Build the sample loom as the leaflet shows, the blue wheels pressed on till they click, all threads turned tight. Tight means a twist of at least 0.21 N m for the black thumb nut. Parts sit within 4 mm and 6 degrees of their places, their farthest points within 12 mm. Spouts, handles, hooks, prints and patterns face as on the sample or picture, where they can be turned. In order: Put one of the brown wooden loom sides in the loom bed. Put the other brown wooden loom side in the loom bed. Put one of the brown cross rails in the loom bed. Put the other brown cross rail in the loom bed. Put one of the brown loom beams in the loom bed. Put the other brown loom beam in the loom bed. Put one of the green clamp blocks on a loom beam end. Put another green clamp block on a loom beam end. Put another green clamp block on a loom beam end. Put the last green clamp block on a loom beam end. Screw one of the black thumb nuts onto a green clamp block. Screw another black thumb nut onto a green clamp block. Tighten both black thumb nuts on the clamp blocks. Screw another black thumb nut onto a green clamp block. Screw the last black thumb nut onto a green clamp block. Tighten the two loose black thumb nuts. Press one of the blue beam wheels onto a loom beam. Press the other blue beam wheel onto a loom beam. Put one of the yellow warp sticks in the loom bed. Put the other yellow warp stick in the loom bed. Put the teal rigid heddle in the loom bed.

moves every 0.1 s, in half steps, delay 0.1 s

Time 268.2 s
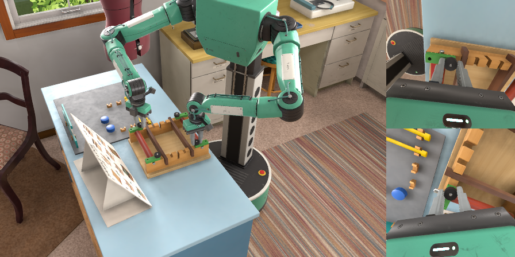C541 R432792599499600501579501439027e398724684 L500793568501600500405501469025e588722547

R500498500500610500500 L500498500500612500500
R499498502500610500500 L500498500500612500500e491480496
R499498502502610501500 L500498500500612500500
R499498502502610501500 L500498500500612500500e491478496
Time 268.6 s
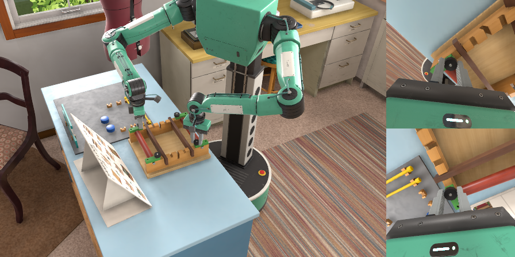C541 R433792599500600500509500400027e399728685 L500793568500600500413500549025e587717546

R499498502502610501500 L500498500500610500500
R499498502502610501500 L498498499500610500500
R499498502502610501500e507516499 L497498501500612500500e488480497
R498498504500610500500 L497498501500612500500
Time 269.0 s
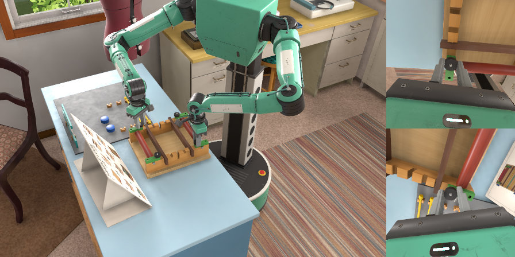C541 R433792599499600500434500425027e401733686 L501793568501600500475500597025e586713545

R498498504500610500500 L497498501500612500500
R498498504501610498500 L499498502500612500500e490482498
R498498504501610498500 L499498502500612500500
R500498504501608498500 L498498504500610500500
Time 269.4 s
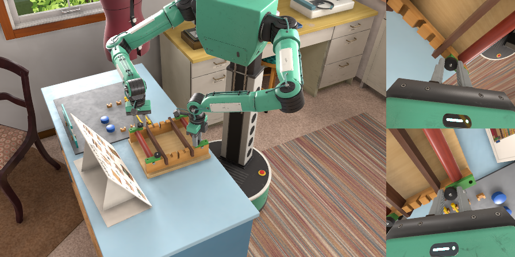C541 R432792599499600500400499498027e403737687 L501793568501600500555500584025e585709544

R500498504501608498500e512522498 L498498504500610500500e492486499
R500498504501610498500 L498498504502610501500
R500498504501610498500 L498498504502610501500e489486500
R500498504500610500500 L498498504502610501500
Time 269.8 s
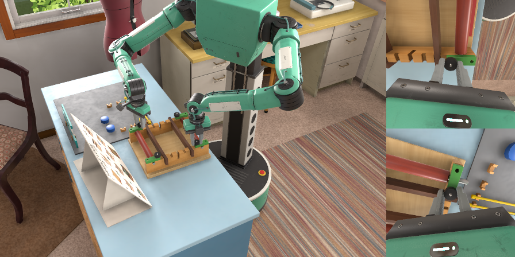C541 R432793599499600500430499571027e405742687 L500793568501600500598499517025e583706544

R500498504500610500500 L500498504500610500500
R500498504500610500500 L500498504500610500500e494488499
R500498504500610500500 L500498504502610501500
R500498504500610500500e520528498 L500498504502610501500e491488501
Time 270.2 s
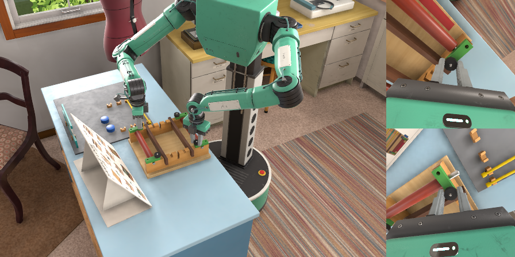C541 R432793599499600500504500600027e409749688 L500793568501600500580499440025e582703544

R501498503500610500500 L501498503500610500500
R501498503500602500500 L501498503500602500500
R501498503500564500500 L501498503500564500500
hold
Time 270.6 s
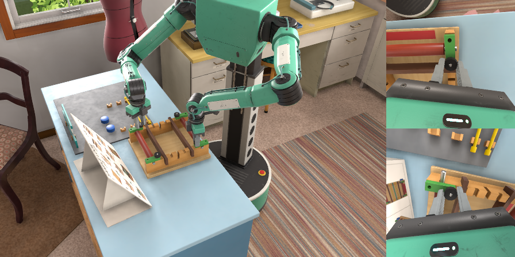C541 R432793599499600501572500570027e414755688 L500793568501600500517500401025e581701544

R501498503500504500500
hold
hold
R501498503500498500510 L501498503500500500510
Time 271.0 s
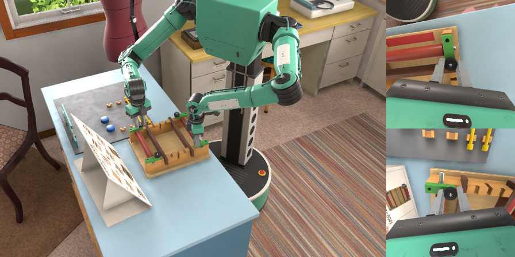C541 R432793599499600501575500566027e415757688 L500793568501600500513500401025e581701544

R501498503500498500506 L501498503500500500508
hold
hold
R504498502500492500500 L502500501500492500500
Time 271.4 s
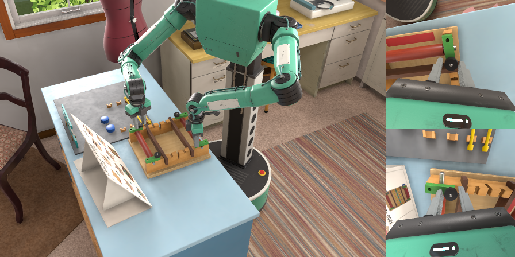C541 R432793599499600501575500566033e415756688 L500793568501600500513500401033e581701544

R502498501500454500500 L502500501500456500500e500502500
R502498501500412500500 L502498501500414500500
R501498503500394500500e473464497 L504498502500394500500
R501498503500392500500 L504498502500390500500e502512501
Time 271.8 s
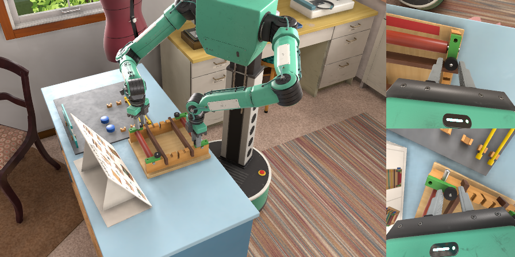C541 R432793599499600501539500592033e413753688 L500793568501600500553500415033e581701544

R500498500500390500500 L502498501500390500500
R502498501500390500500 L502498501500390500500
R502498501501390498500 L504500502498390499500e502512501
R502496501501390498500 L504498502498392499500
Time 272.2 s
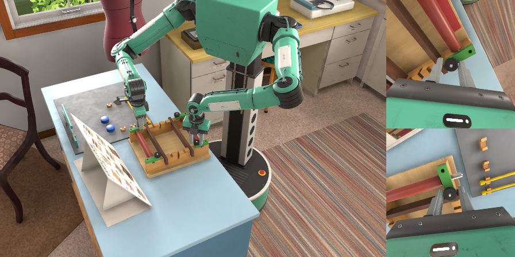C541 R432793599499600501460499592033e408746688 L500793568501600501598499481033e583704544

R502498501498390499500 L502496501500392500500
R502498501498390499500e485470494 L502498501500390500500
R502498501500392500500 L501500503500390500500
R502498501500392500500 L501498503500390500500e499510502
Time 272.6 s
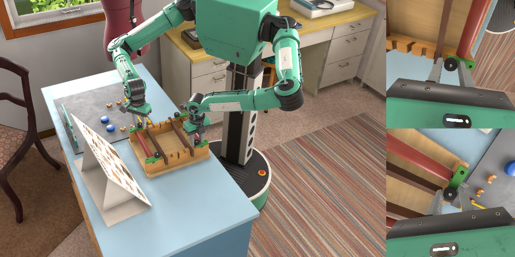C541 R432793599500600500406500533033e404740687 L500793568501600500581499558033e584707544

R502498501500390500500 L502498501498390499500
R502496501500390500500 L501498503498390499500
R504498502500390500500 L503500503500390500500
R502498501498390499500 L502498501500390500500e506518502
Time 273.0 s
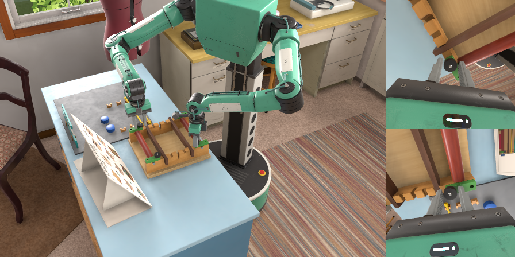C541 R432793599500600501411500454033e402735686 L500793568501600500513500599033e585710545

R502498501500390500500 L502498501500390500500
R501498503500390500500e491474490 L501498503500390500500
R502498501498390499500 L501500503500392500500
R501496503498390499500 L502498501500392500500e503516503
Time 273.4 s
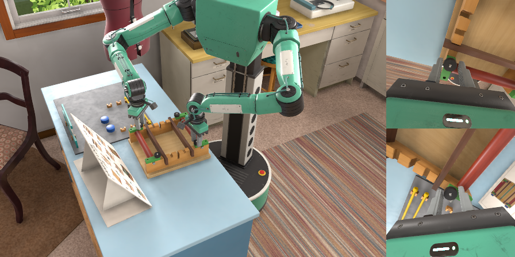C541 R432793599500600501474501404033e400730685 L500793568501600500436500577033e586714545

R504496502499390502500 L502498501498390499500
R503498503499392502500 L502498501498390499500
R502498501500392500500 L501500503499390502500e502520505
R502498501500390500500 L500498500499390502500
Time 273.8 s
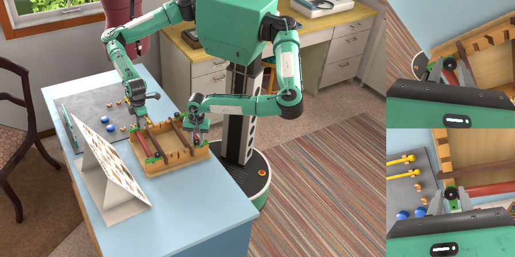C541 R432793599499600501552501415033e399726684 L500793568501600500400501506033e587719546

R502498501500390500500 L502498501500390500500
R501498503500398500500 L502498501500398500500e502520505
R501498503500436500500 L502498501500436500500
R502498501500476500500
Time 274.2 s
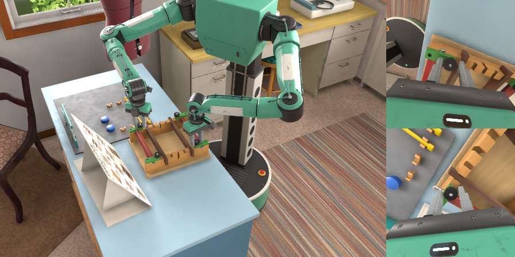C541 R432792599499600501597501474033e398723683 L500793568501600500423501436033e588723547

hold
R502498501500500500492 L501500503500500500492
hold
hold
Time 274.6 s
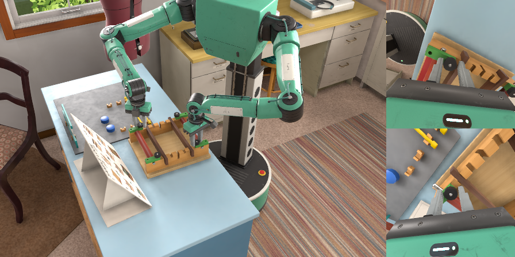C541 R432793599499600501598501479027e398722683 L500793568501600500426501433027e588723547

R501498503500502500492 L500498500499500502492
hold
R501498503500500500492 L500498500499500502492
R501498503500506500500 L500498500500508500500
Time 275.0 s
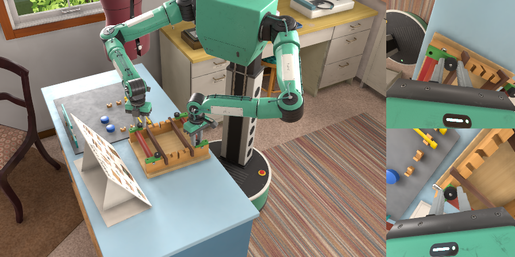C541 R432793599499600501598501478027e398723683 L500793568501600500426501432026e589723547

R501498503500544500500 L500498500500546500500
R501498503500586500500e503508499 L500498500499586502500
R501498503500604500500 L500498500499604502500
R502498501500608500500 L500498500499608502500e492476494
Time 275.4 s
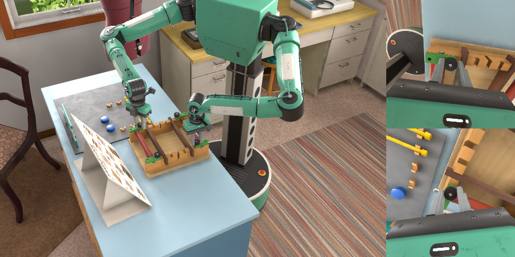C541 R432793599499600501580501440027e398724684 L500793568501600500405501468026e588722547

R502498501500610500500 L500498500499610502500
R501498503500610500500 L500498500499610502500
R501498503500608500500 L499498502499610502500e491480496
R501498503500608500500 L499498502499610502500
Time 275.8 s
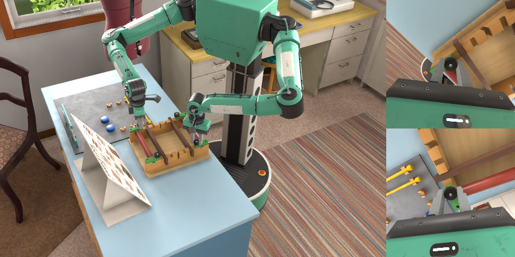C541 R432793599499600501512501401027e399727685 L500793568501600500411501546026e587718546

R501498503500608500500 L499498502500610500500
R501498503500608500500 L499498502500608500500e493482497
R499498502500608500500 L499498502502608501500
R499498502500606500500e507516499 L499498502502610501500e493480497
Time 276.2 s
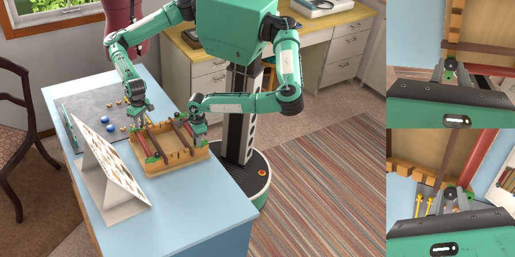C541 R432793599499600500437500423027e401732686 L501793568501600500472501596026e586713545

R499498502500608500500 L499498502502610501500
R499498502500608500500 L499498502500610500500
R499498502500608500500 L499498502500610500500e492484499
R501498503500608500500 L499498502502610501500
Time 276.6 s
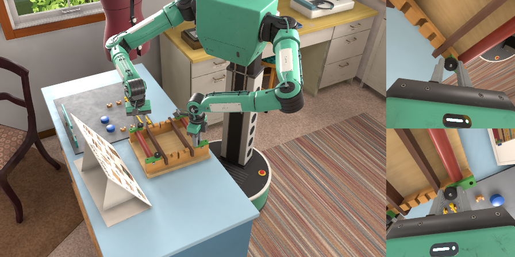C541 R432793599499600500400499492027e402736687 L500793568501600500550500587026e585710544

R500498504500608500500 L499498502502608501500
R500498504501608498500 L499498502500608500500e492486499
R500498504501608498500 L499498502500608500500
R500498504500608500500e512522498 L501498503500608500500e489484500
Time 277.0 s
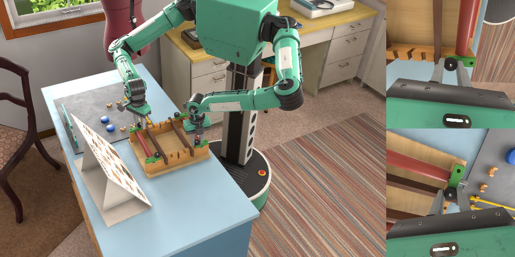C541 R432793599499600500425499566027e405742688 L500793568501600500597499523026e584706544

R500498504500608500500 L501498503499608502500
R501498503500608500500 L501498503499608502500
R500498504500608500500 L501498503500610500500e491490501
R500498504500610500500 L501500503500610500500
